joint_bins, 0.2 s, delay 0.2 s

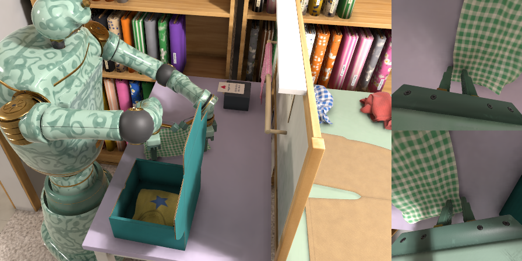R joints 108 3 -120 110 -113 71 65, 358 13 15, -1 -1 -100, 37 -93 1, 22. L joints 66 16 -59 83 99 -128 -58, 535 86 15, -2 -1 -100, -38 93 0, 22. Torso joints 250. Base. Camera 663 -865 944, -12 74 -66, 99 16 0

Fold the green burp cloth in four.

128 128 129 129 128 128 129 28 128 129 128 130 129 127 129 29 128 128 128 128
